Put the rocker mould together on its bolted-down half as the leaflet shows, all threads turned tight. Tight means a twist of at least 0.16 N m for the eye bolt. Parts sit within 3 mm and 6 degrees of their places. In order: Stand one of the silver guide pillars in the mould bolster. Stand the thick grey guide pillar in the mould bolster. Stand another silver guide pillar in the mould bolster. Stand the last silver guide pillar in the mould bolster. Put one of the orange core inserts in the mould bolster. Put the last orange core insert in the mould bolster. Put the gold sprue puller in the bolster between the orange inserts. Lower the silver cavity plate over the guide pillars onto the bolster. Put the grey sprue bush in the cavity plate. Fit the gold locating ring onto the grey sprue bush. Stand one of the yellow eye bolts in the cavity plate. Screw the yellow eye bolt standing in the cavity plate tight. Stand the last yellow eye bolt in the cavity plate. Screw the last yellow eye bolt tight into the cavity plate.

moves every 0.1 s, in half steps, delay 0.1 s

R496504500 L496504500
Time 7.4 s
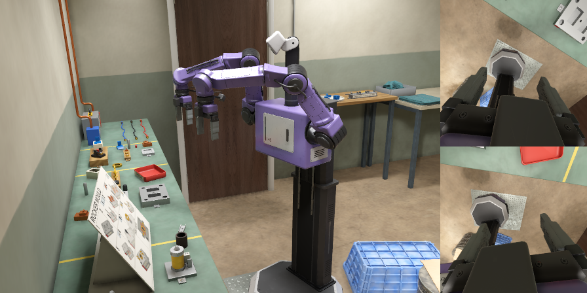C518 R449614723500600500444500583094e529542709 L481605627500600500444500583094e563552617

B500500498
B500500490
B500500479
R498504502 L496502502 B501500467
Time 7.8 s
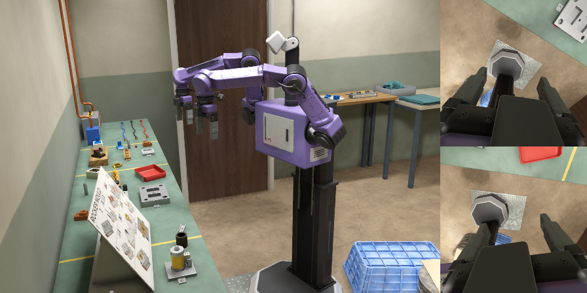C518 R450614726500600500446500584094e529542710 L479606630500600500446500584094e561551618

B501500455
R507500507 L505498505 B501500445
B500500438
B499500434
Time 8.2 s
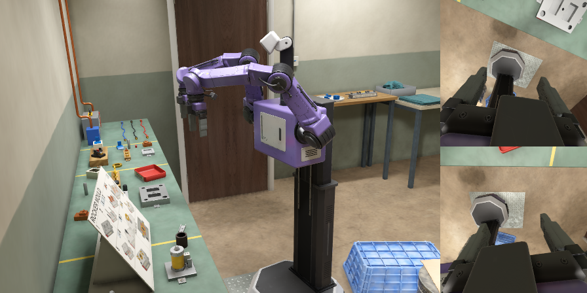C518 R455615746500600500459500591094e533542717 L469606647500600500459500591094e551551621

L506500492 B498500426
B499500424
L488508520 B500500418
R495510518 B501500416
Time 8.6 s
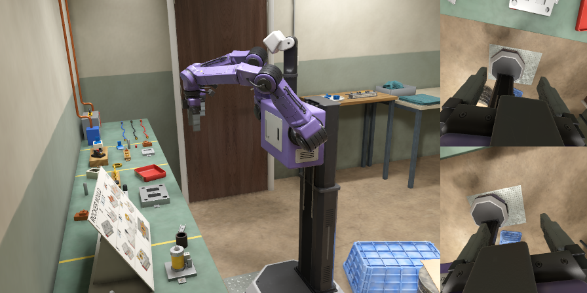C518 R468613767500600501477499597094e538542726 L464605667500600501477499597094e540551628

B500500415
B499500415
B498499421
B499499425
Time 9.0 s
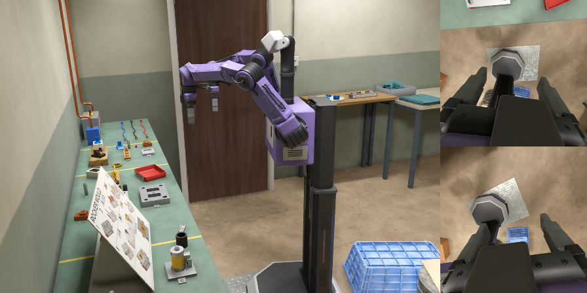C518 R492614796500600500503500600094e550542737 L461606700500600500504500600094e522551643

B501499430
B500500435
B502500442
R488504495 L491506492 B502500454
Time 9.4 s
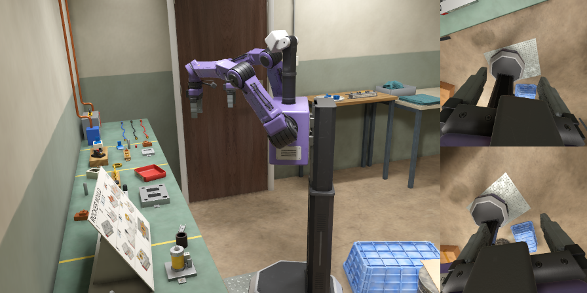C518 R513615815500600499522501598094e558542743 L465606727500600499522501597094e514551656

L498500470 B500500464
B500500473
R500498490 B501500484
R489510510 L491508511 B504500496
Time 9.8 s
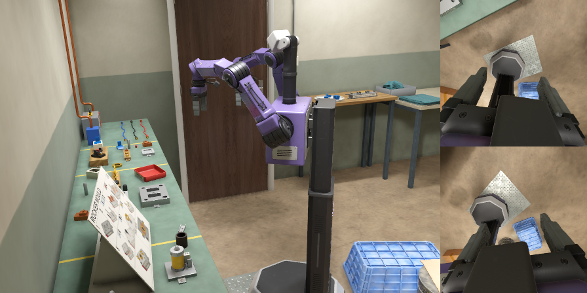C518 R525613816499600501530499595094e563542744 L469605732499600501531499595094e511551661

R491512513 B510500502
B521500504
L507500493 B531500505
B539500505
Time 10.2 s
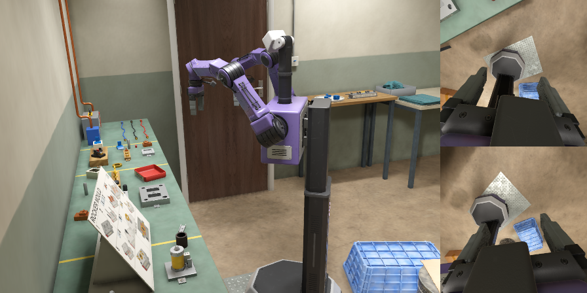C518 R518613819499600500530500595094e555542747 L463604735499600500530500595094e503551664

B548500499
B558500498
B563500498
B566500499
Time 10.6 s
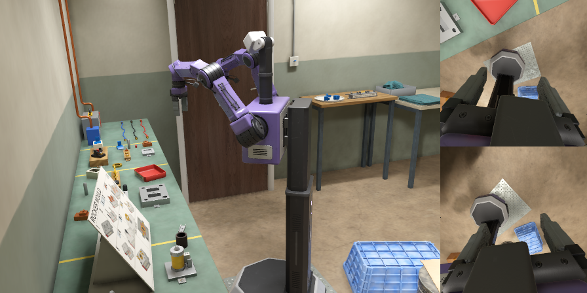C518 R492614826501600501531499595094e533542755 L436606742501600501531499595094e482551671

B568500500
B568500497
B565500499
B560500499
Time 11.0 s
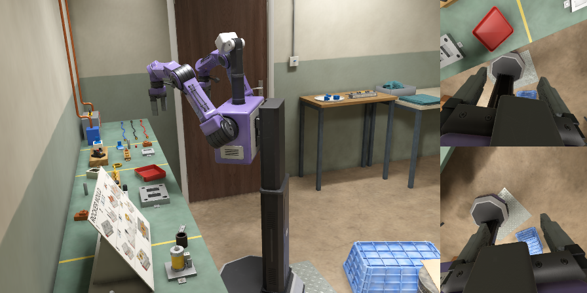C518 R468614834501600500531500595094e513542763 L413606750500600500531500595094e462551680

B554500499
B547500499
B537500501
B526500501
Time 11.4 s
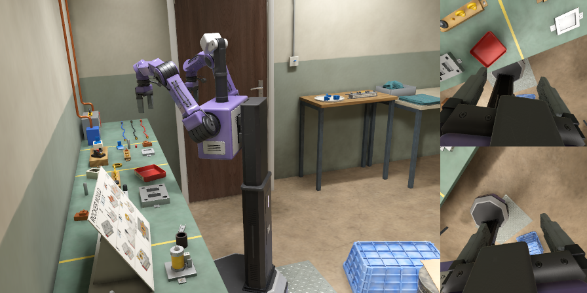C518 R447615842500600500531500595094e488542768 L391606759500600500531500595094e436549684

B515500500
B506500502
B501500508
B499500519
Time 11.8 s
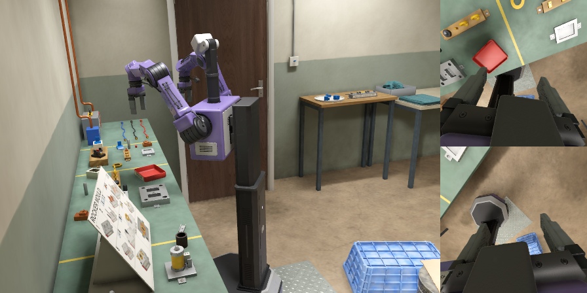C518 R443615844500600500530500595094e484542769 L388606761500600499530501595094e433549685

R497496486 B499500532
L486506481 B499500543
R489500485 L490506483 B500500553
B500500562
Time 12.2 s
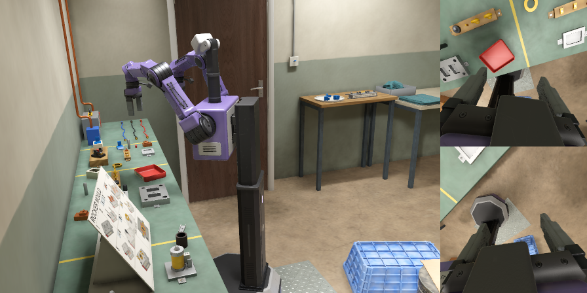C518 R429614836501600500521500598094e481542767 L383606747500600500521500598094e436549679

L519496505 B499500568
B499500572
R499506501 B500500578
B501501581
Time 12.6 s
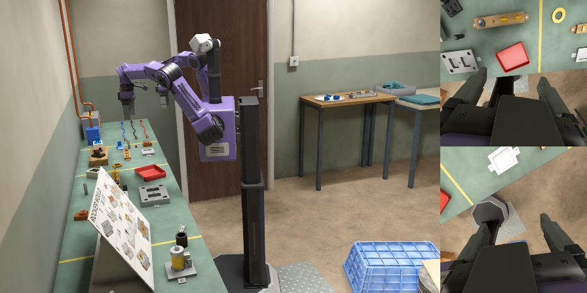C518 R406614817500600500498500600094e469542760 L382605720500600500498500600094e448549664

B501501582
R501498494 B500501581
B500501577
B500501570
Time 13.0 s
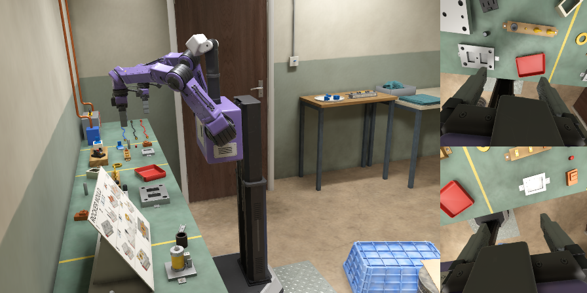C518 R384614790500600500474500597094e461542751 L383606690500600500475500597094e462549652

R510500507 B499501565
B498500556
B499500546
R505500503 L504500501 B499500536
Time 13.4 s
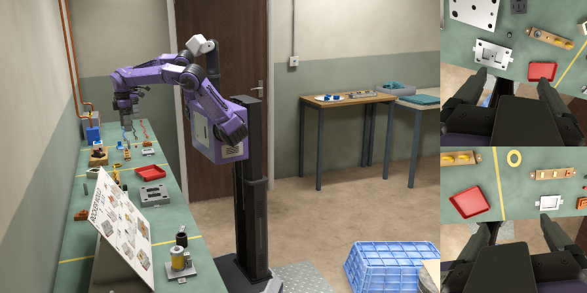C518 R375614770500600500459500591094e456542743 L391606671500600500459500591094e475549646

B500500524
L499502504 B501500510
R499502506 L497502507
hold
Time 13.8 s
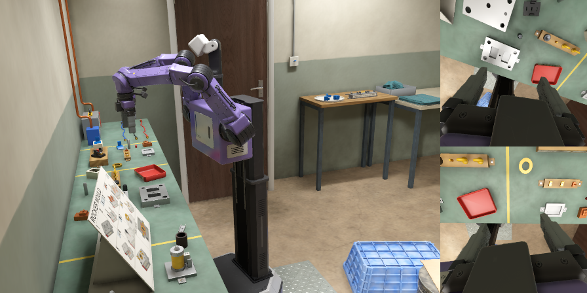C518 R374614764500600500454500589094e455542741 L394605666500600500454500589094e477550645

hold
hold
hold
hold
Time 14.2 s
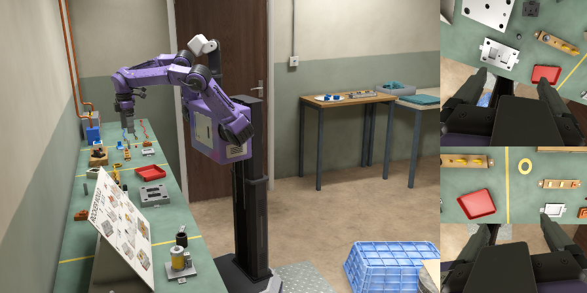C518 R373614764500600500454500589094e455542741 L393606666500600500454500589094e477550645

hold
hold
hold
hold
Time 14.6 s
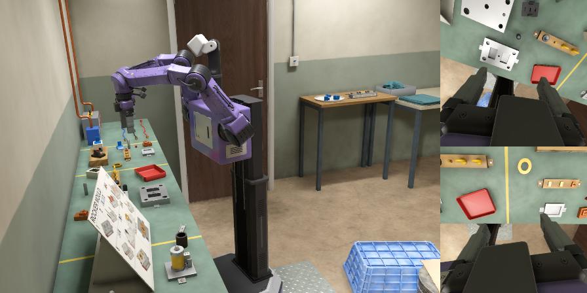C518 R373614765500600500455500589094e455542741 L393606666500600500455500589094e477550645

L502514502500500500460
L498532500500500500460
L492564500500500500468
L485590497
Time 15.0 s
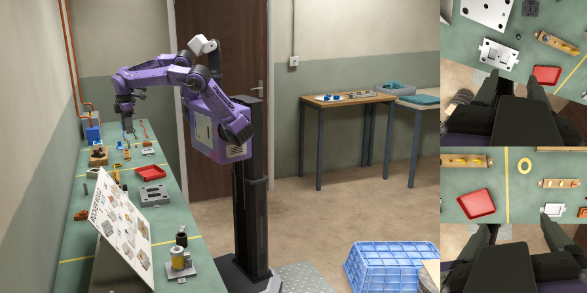C518 R374614765500600500455500589094e455542741 L392610666500600500455500589044e476550645

L483612496
L481624496
L481630496e443550490
L479632497e441556491
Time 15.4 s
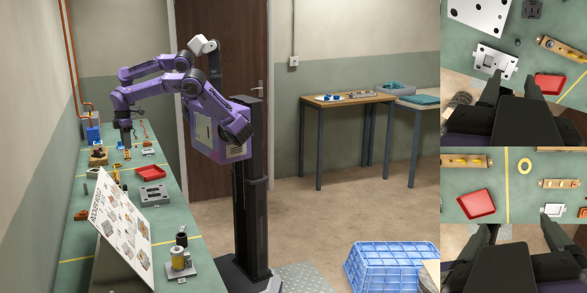C518 R373614764500600500455500589094e455542741 L388630665500600500455500589044e470555645

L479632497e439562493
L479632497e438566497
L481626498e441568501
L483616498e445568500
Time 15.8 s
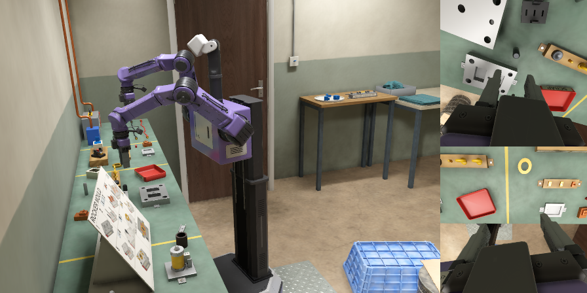C518 R373614764500600500455500589094e455542741 L384652664501600500455500589044e461564644

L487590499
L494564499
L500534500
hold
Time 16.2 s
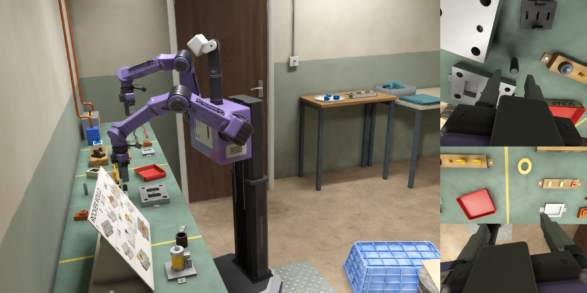C518 R373614764500600500455500589094e455542741 L383664664500600500455500589044e456570645

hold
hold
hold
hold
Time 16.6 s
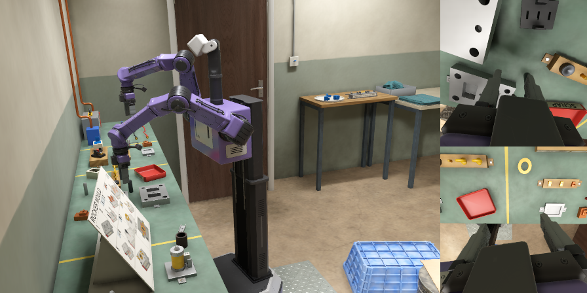C518 R373614764500600500455500589094e455542741 L383665664500600500455500589044e456570645

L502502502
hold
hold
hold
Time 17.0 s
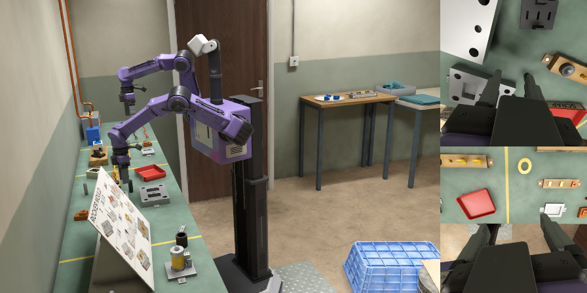C518 R373614764500600500455500589094e455542741 L383665664500600500455500589044e456570645

hold
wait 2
L505500511
L508498525
L513500550
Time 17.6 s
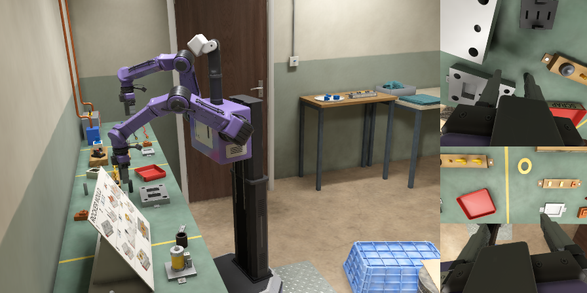C518 R373614764500600500455500589094e455542741 L383665665500600500455500589044e456570645

L518504570
L518518572e483522524
L513534557e477536509
L509548533e473544498
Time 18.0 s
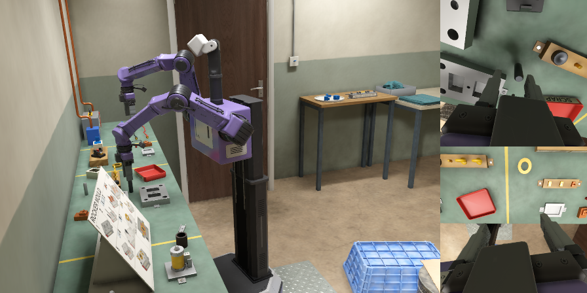C518 R373614765500600500455500589094e455542741 L385666675500600500455500589044e456569650

L505554513500500500500e475544497
L503546503e476540495
L502536502e482536492
Le486528491
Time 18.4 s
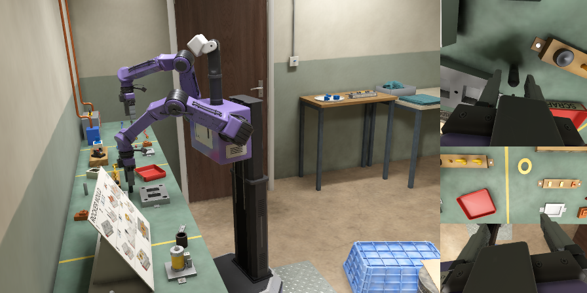C518 R373614764500600500455500589094e455542741 L385675678500600500455500589044e453575650

L504510501
hold
L504502501500500500460
L502502502500500500460
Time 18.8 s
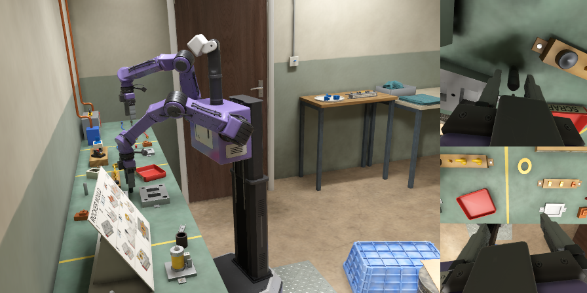C518 R373614764500600500455500589094e455542741 L385676678500600500455500589044e452576649

L502500502500500500460
L502500502500500500481
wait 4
L504500501
hold
hold
L504500501
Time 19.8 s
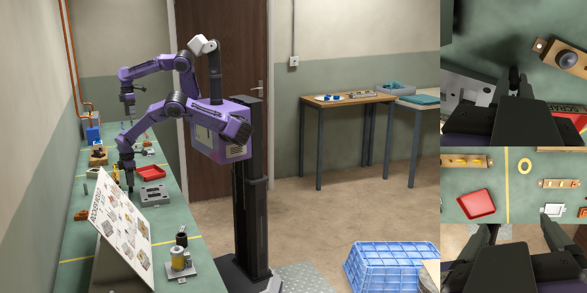C518 R373614764500600500455500589094e455542741 L385676678500600500455500589019e452576649

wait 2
R497508488500500500460 L504486501
R490516474500502500460e473502500 L504470501
R477532444500504500460e465504498 L505442497
R466544420500506500479e454512486 L510420488
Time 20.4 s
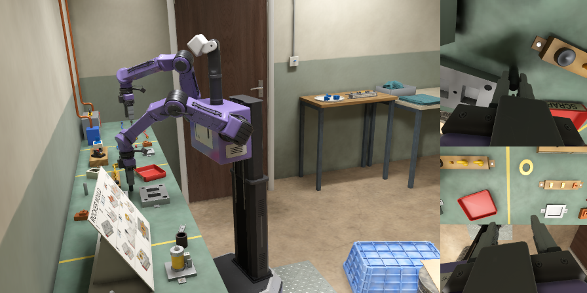C518 R371616761500600500455500589052e453542741 L386672678500600500455500589019e454573649

R459554400500506500500e443516482 L522406462
R455560389500506500500e435518484 L537408434500498500500
R452562384498506502500e426518492 L553426408
R451562382498508502500e419522496 L563450390
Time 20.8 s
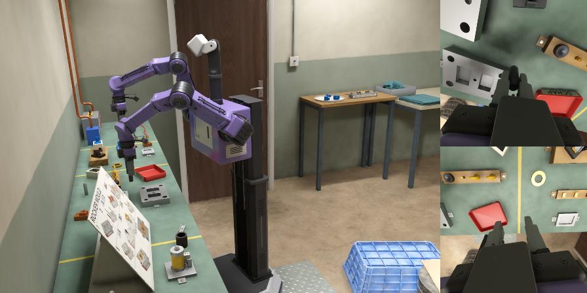C518 R363626743501600501458499591040e446544739 L390657669500600500454500589019e462563642

R451562382498508502500e415532488 L568474380500498498500
R451562382498508500500e412540483 L569488378500498498500
R449564382498508500500e410550475 L569498376
R450564384498508502500e408556475 L570500374500496500500
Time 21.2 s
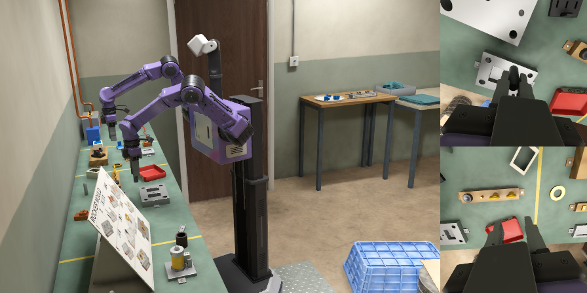C518 R356635726501600501462499593040e437547738 L400653652500600500453500588019e471558632

R450564384498508502500e410566471 L570502374
R452562384498508502500 L572500373
R452562384498508502500 L573502375498498498500e561512433
R452564384498506502500 L571502376e562518437
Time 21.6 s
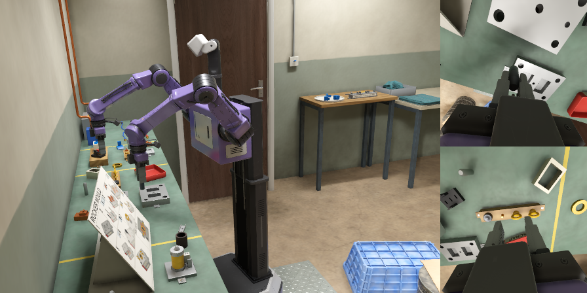C518 R346646704501600501467499594040e421559731 L412653628499600501452499588019e487556617

R452564384498506502500 L571502376498498498500e562522439
R452564388498506500500 L570502374
R459560400498506500500 L570502380500496498500
R466556413498506500500 L566502385
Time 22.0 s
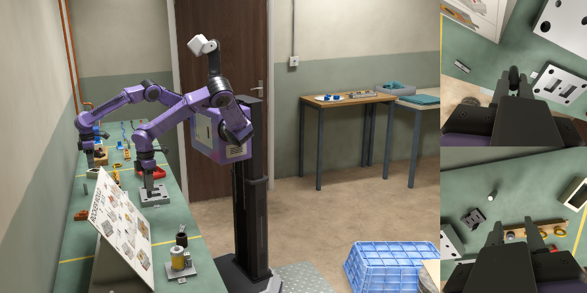C518 R337657684501600501471500596040e410578724 L423653607499600500451499587019e500559607

R478550439 L563500388e548530459
R488542466498504502500 L563500390e547534461
R499530488 L556502403e536532467
L545502426498498500500e520524479
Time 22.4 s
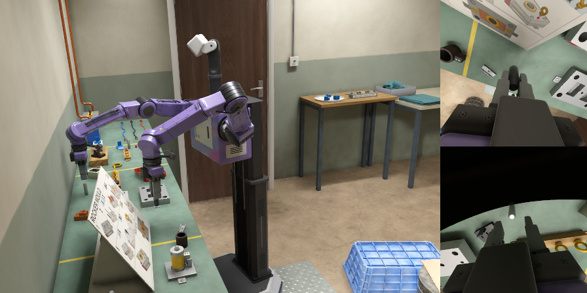C518 R333664675501600500473500596040e405594722 L433653589500600501450499587019e511563601

L529500457e503516487
L514498480
R508502508
hold
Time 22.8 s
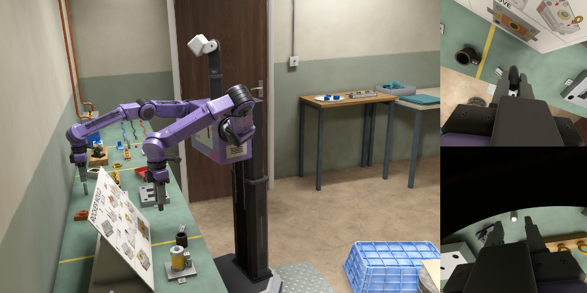C518 R333665675500600500473500596040e405594722 L436653583500600500450500586019e514564600

hold
hold
hold
hold
R510500510
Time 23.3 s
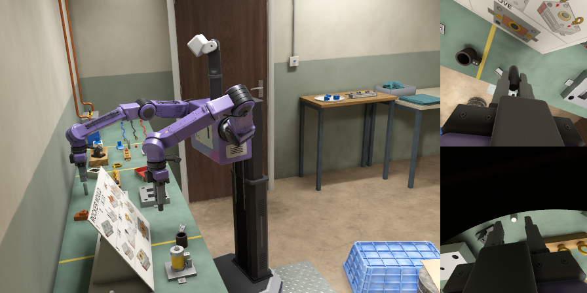C518 R333665675500600500473500596040e405594722 L436653583500600500450500586019e514565600

hold
hold
hold
R510502506
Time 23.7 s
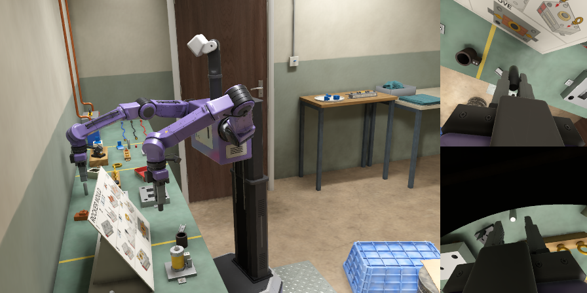C518 R333665675500600500473500596040e405593722 L436653583500600500450500586019e514565600

R510512506
R509526504
R509544504
R509556504
R510554508
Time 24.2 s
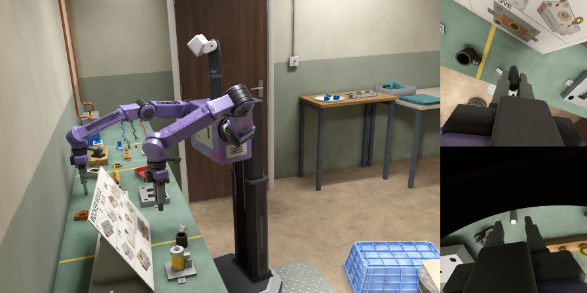C518 R333669675500600500473500596040e404597721 L436653583500600500450500586019e514565600

R510540508
R510522508
L505500503
hold
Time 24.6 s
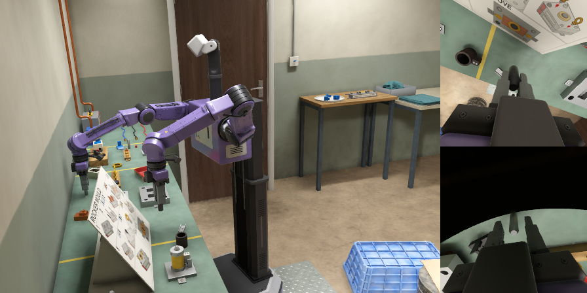C518 R333676675501600500473500596040e404600721 L436653583500600500450500586019e514565600

R510500506500500500460
hold
hold
R510500508
